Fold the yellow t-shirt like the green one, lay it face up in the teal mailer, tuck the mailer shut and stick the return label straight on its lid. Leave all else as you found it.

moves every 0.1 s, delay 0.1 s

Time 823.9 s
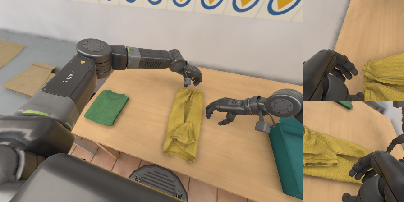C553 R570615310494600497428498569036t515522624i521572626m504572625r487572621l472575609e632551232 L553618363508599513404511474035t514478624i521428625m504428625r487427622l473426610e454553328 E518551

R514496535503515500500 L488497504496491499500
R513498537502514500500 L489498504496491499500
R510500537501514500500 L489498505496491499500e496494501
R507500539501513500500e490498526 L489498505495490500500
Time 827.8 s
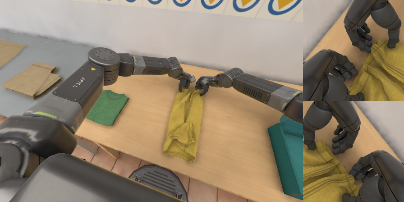C554 R571635364492600498482501598036t515522624i521572626m504572625r487572621l472575609e607561271 L548635370505600493426499432035t515478624i521428625m504428625r487427622l473426610e460560327 E518551

R499502499 L499502498
R499502499 L499501498
R499502499 L499501499t501500500
R499503499 L499502499
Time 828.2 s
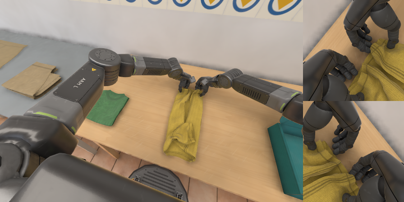C554 R571636364492600498482501598036t515522624i521572626m504572625r487572621l472575609e607562272 L548635370505600493426499432035t515478624i521428625m504428625r487427622l473426610e460560327 E518551

hold
hold
L500502499
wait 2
R499502499500500500500
Rt499500501
hold
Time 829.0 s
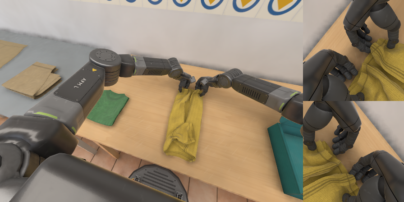C554 R571636364492600497482501598036t515521625i521572626m504572625r487572621l472575609e606562272 L548635371504600493426498432035t515478624i521428625m504428625r487427622l473426610e461560327 E518551

Lt501501501
hold
Rt500501500
Lt502501500
R500503498t500507499i500495500m500496500r500496500l501495500 Lt501495500i500504500m500505500r500504500l500503500
R500503497i500494500m500495500 L498502498t500494500r500505500
R500503496i500494500m500495500r500496500l500495500 L497502497i500504500m500505500r500505500l500504500
R500502496t500505500i500494500m500495500r500496500l500495500 L497502497t501494500i500504500m500505500r500505500l500505500
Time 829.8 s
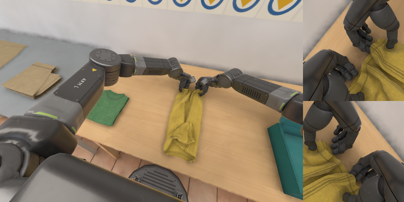C553 R571636364492600497482501598028t515525624i521567626m504568625r487569621l473570609e607562272 L548635370504600493426498432029t514476625i521431625m504433625r487432622l473429610e460560327 E518551

R500502497i500494500m500495500r500496500l500495500 L498502497t501494500i500504500m500505500r500505500
R500502497t500504500i500494500m500495500r500496500l500495500 L497502498t501494500i500504500m500505500r500505500l500505500
R500503496t500505500i500494500m500495500r500496500l500495500 L497502498t501494499i500505500m500505500r500505500l500506500
R501503496t500505500i500493500m500495500r500496500l500495500 L497502497t501493499i500505500m500505500r500505500l500506500
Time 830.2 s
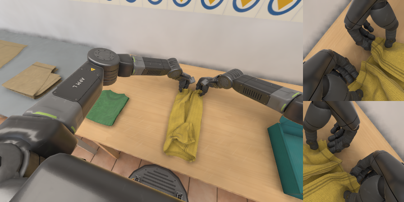C554 R571636363492600497482501598018t515528625i521560626m504562625r487564621l472564609e608562271 L547635370504600493426498432018t515471625i521436625m504439626r487438622l473435610e459560327 E518551

R501502496t500505500i500493499m500495500r500496500l500495500 L497502497i500505500m500506500r500505500l500506500
R501503496t500506500i500492499m500495500r500496500l500495500 L497502498t500495500i500505500m500506500r500505500l500506500
R500503496t500506500i500493499m500495500r500496500l500495500 L497502498t500496500i500505500m500506499r500505500l500506500
R500503495t500507500i500494499m500495500r500496500l500494500 L497502497t500495500i500505500m500506499r500505500l500506499
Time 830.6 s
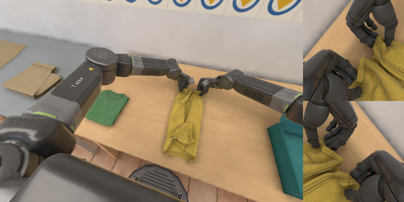C554 R572636362492600498482501598007t515533625i521553626m504556625r487559621l472557609e609562270 L547635369505600493426499432007t515466625i521442626m504445626r487444622l472443610e458560327 E518551

R500503495t500508499i500494498m500495500r500495500l500494500 L497502497t500494500i500506500m500506500r500505500l500506499
R501503495t500508499i499496499m500494500r500495500l500494500 L497502497t500494500i500506500m500506500r500505500l500505500
Rt500505499m500496500r500495500 L496502498t500493500i500507499m500506499r500505500
R501503496t501514495i498489496m500496497r500493500 L496503498499500500500t500492499i500507498m500503498
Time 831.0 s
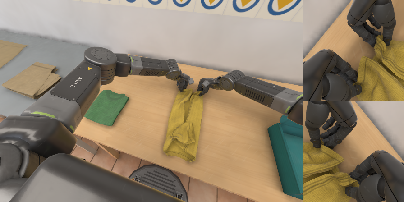C554 R572635361492600498482501598001t515537626i522554627m504551627r487553621l472550610e609562269 L546635368505600493426499432000t515463626i521446627m503449627r487450622l472450609e457559327 E518551

Rt503526489i498482493m501493495 L497503499t501485495i499509497m501507497
Rt504535483i497477490m501490494 Lt502474489i498515494m501510495
Lt504464482i497520491m502513493
hold
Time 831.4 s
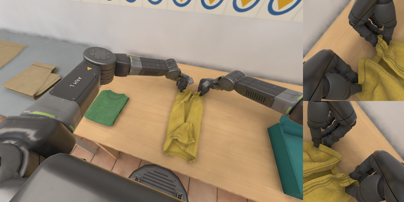C554 R572635360492600498482501598000t515539625i523552626m504550625r487547621l472549609e610562269 L546635368505600493426499433000t515461626i522448626m503450627r487453622l472451609e457559327 E518551

hold
hold
R500499497 L498498498501500500500
R500495496501501499500m501491495 L497494497502499500500m499513493
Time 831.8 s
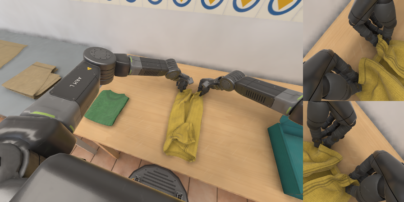C554 R572635360492600498482501598000t515539625i523552626m504550625r487547621l472549609e610561269 L546635368505600493426499433000t516461625i523448626m506449627r487453622l472451609e456559327 E518551

R500490495502501499500 L497490496503499500500
R499486495503501499500 L497487496503499499500
R499483495503501499500 L497485496503499499500
R499484494503501499500 L497484496503499499500
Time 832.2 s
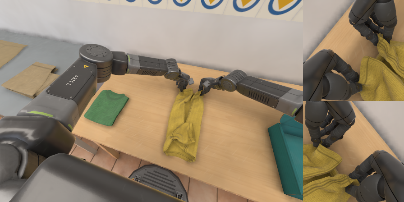C554 R572631358493600501484498599000t516539625i523552626m505550626r487547621l472549609e612559266 L545631366506600497427502432000t517461625i523449626m509449627r487453622l472451609e453556328 E518551

R499484495503501499500 L498485495503499499500
R499485495503501499500 L498486496503499499500
R498487496 L498487497503499499500
R499490496502500499500 L498490497502499500500e498492500
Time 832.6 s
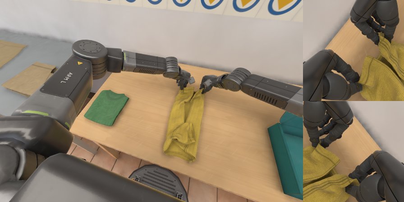C554 R571625357494600505485494599000t516539625i523552626m505550626r487547621l472549609e615556264 L544625365508600501428506431000t517461625i523449626m509449627r487453622l472451609e450553328 E518551

L499494498501499500500
R500497499
hold
L499499499
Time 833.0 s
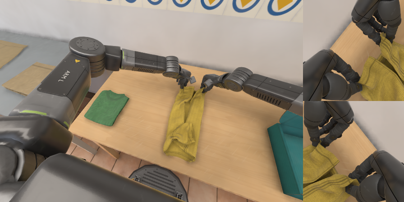C554 R571624357495600507485493599000t516539625i523552626m505550626r487547621l472549609e615556264 L544624365508600503429507430000t517461625i523449626m509449627r487453622l472451609e450552328 E518551

hold
hold
hold
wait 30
R498492496501500499500 L498493497502500499500
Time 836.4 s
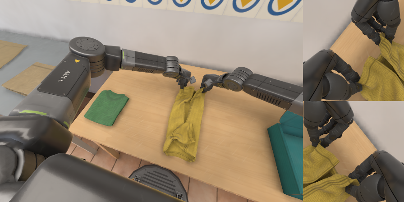C554 R571624357495600507485493599000t516539625i523552626m505550626r487547621l472549609e615556264 L544624365508600502429507430000t517461625i523449626m509449627r487453622l472451609e450552328 E518551

R497485494503500499500 L497486494503500499500
R496480491504500499500 L497480491505500499500
R496479489505500499500e508491491 L496479489505500498500
R495477487505500498500 L496478487505500498500
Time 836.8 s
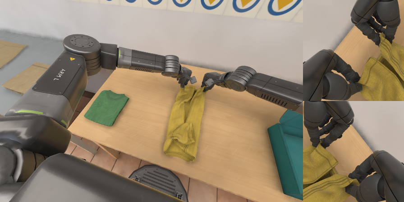C554 R570617354497599512485488598000t516539625i523552626m505550626r487547621l472549609e618553260 L543617362510599508429513431000t517461625i523449626m509449627r487453622l472451609e446549328 E518551

R494476486506500498500 L495477486506500498500
R493477484506500498500 L494478483506501498500
R493478483506500498500 L493479482506501498500e488491499
R492480481506500498500 L493480481506500498500
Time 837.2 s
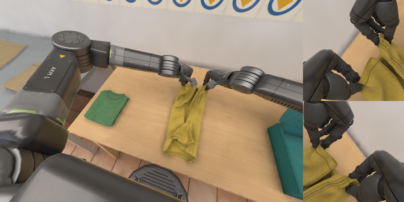C554 R568608348500598520485480597000t516539625i523552626m505550626r487547621l472549609e622551255 L541608356513598517429521433000t517461625i523449626m509449627r487453622l472451609e440546328 E518551

R491481480506500498500 L493481479506500498500
R492483478505500498500 L493483478505500498500
R492484478505500498500e507496488 L492484478505500498500
R492486478505500499500e506496489 L492486478504500499500
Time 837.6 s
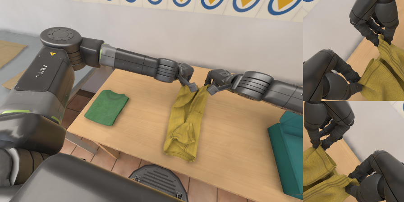C554 R565600340503596529484472595000t516539625i523552626m505550626r487547621l472549609e626550250 L539601348516596525430529434000t517461625i523449626m509449627r487453622l472451609e436545328 E518551

R492489479504500499500 L492488480504500499500
R493491481503500499500 L493491482504500499500
R494492484503500499500 L494493484503500499500e498497499
R496496490 L496496490
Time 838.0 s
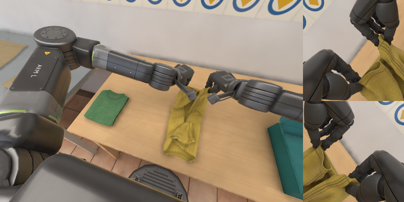C554 R562596333504594534484467593000t516539625i523552626m505550626r487547621l472549609e628550246 L536597341518594530431533436000t517460625i523449626m509449627r487453622l472451609e434544327 E518551

hold
hold
hold
hold
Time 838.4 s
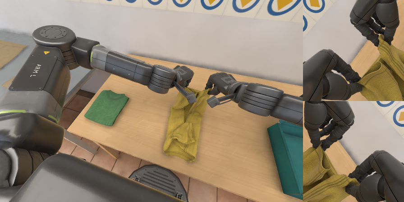C553 R562597332504594534484467593000t516539625i523552626m505550626r487547621l472549609e628550246 L536597340518594530431533436000t517460625i523449626m509449627r487453622l472451609e434543327 E518551

hold
B493500500
B479500500
B463500500
B452500500
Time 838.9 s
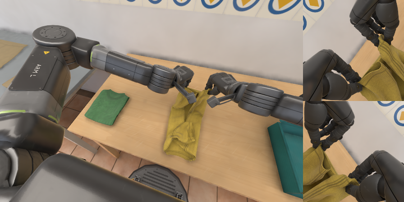C554 R561597331504594533484468593000t516539625i523552626m505550626r487547621l472549609e626550241 L535597339517594529431533436000t517460625i523449626m509449627r487453622l472451609e432543322 E518551

R498496494501500499500 B446500500
B447500500
B456500500
B470500500
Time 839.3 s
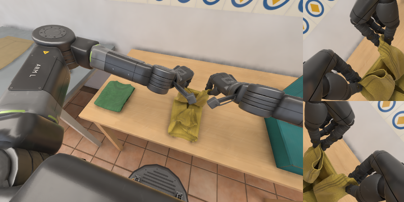C553 R562596332505594535484466593000t516539625i523552626m505550626r487547621l472549609e628550245 L536596340518594530431534437000t517460625i523449626m509449627r487453622l472451609e434543327 E518551

B488500500
hold
hold
hold
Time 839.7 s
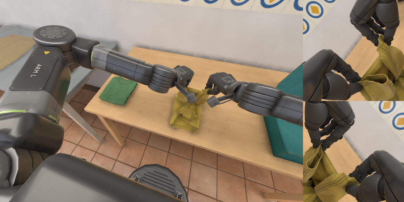C553 R562597332505594534484467593000t516539625i523552626m505550626r487547621l472549609e628550247 L536597341518594530431533436000t517460625i523449626m509449627r487453622l472451609e434544328 E518551

hold
hold
hold
hold
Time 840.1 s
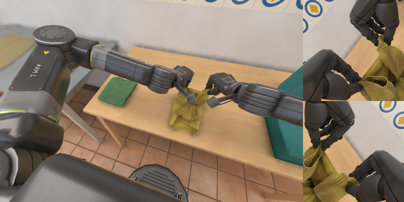C553 R562596332505594535484467593000t516539625i523552626m505550626r487547621l472549609e628550246 L536596340518594530431534436000t517460625i523449626m509449627r487453622l472451609e434543327 E518551

hold
hold
hold
hold
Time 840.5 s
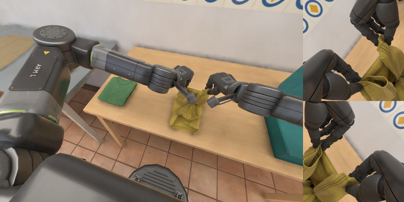C554 R562597332505594534484467593000t516539625i523552626m505550626r487547621l472549609e628550246 L536597340518594530431533436000t517460625i523449626m509449627r487453622l472451609e434543327 E518551

hold
hold
hold
hold
R497501494502501500500 L497501494501499499500
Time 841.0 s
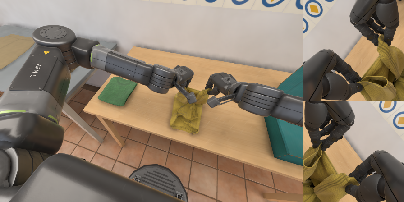C553 R562597332505594534484467593000t516539625i523552626m505550626r487547621l472549609e628550246 L536597340518594530431533436000t517460625i523449626m509449627r487453622l472451609e434543327 E518551

R495504488503501500500 L495504488502498498500
R494508483504502501500 L493508482503498497500
R494509481505502501500 L493509481504498496500
R493511480506502501500 L492512480504497496500
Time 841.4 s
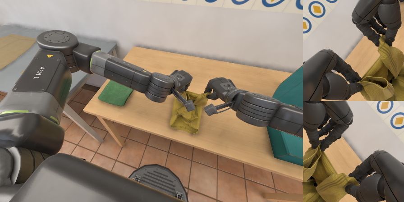C553 R560600326505592539487462591000t516539625i523552626m505550626r487547621l472549609e629555243 L534600334521592534434539436000t517460625i523449626m509449627r487453622l472451609e434548327 E518551

R492513479506503500500 L492513479504497496500e504518500
R492515479506503501500 L492515478505497496500e507520500
R492516479506503501500 L492516479505497496500e508523499
R493517480506503501500 L492517480504497496500e507523499
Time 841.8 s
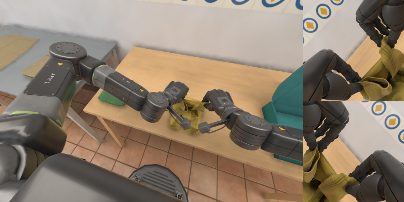C553 R557606318505588547491453588000t515539625i523552626m505550626r487547621l472549609e629564241 L531606326524588541439547436000t517460625i523449626m509449627r487453622l472451609e436557327 E518551

R492518481506502501500 L493518481504498496500
R493519483505502501500 L493519483504498496500
R493519485504502500500e496519497 L494519483503498496500
R494519486504502500500e495517497 L494518485503498497500
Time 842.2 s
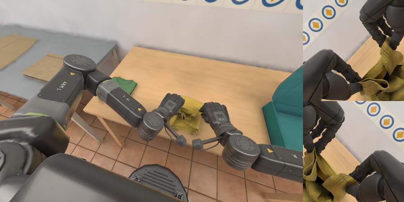C553 R554614311506584553494447585000t515539625i523552626m505550626r487547621l472549609e627573238 L528614319528584546444553436000t517460625i523449626m509449627r487453622l472451609e438567326 E518551

R495517488504502500500e496516496 L495517487503498498500
R496516489503502501500e496516495 L496516490502498498500
R497513492503501501500e497513496 L497514492502499498500
R498507496 L497508496
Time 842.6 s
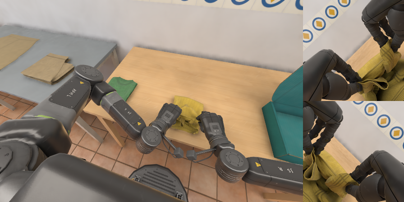C553 R553620307506582558497443582000t515539625i523552626m505550626r487547621l472549609e625579237 L527620315529582550448557437000t517460625i523449626m509449627r487453622l472451609e440575324 E518551

hold
R499500499
hold
hold
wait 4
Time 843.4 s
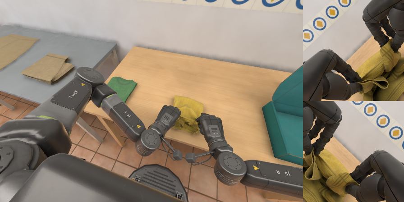C553 R553621307506581558497442581000t515539625i523552626m505550626r487547621l472549609e625580236 L526621314529581550448558437000t517460625i523449626m509449627r487453622l472451609e440576324 E518551

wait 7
R499502499 L499502498
R499505498 L499506497
R499508497 L498509496
R498510496 L498509496500500499500
R498511496 L498509496e503505498
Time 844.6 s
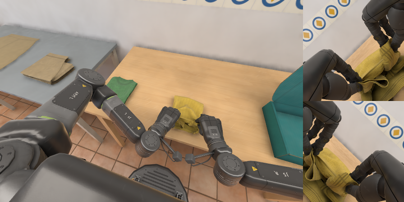C553 R553624306506581558497442582000t515539625i523552626m505551626r487547621l472549609e625582236 L526624313530581550448558437000t517460625i523449626m509449627r487453622l472451609e440578323 E518551

R498510496 L499510496
R499508497 L499509497
R499507497 L498507497
R499504498499500499500 L498503498
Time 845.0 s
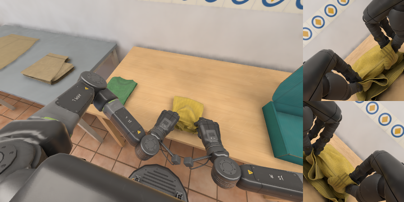C553 R552628305506581558497442581000t515539625i523552626m505551626r487547621l472549609e624584235 L526628312530581550448558437000t517460625i523449626m509449627r487453622l472451609e441580322 E518551

L499501499
hold
hold
hold
R500499500498500500500t504532484i496479490r500501500 L499499500498500501500t502466483
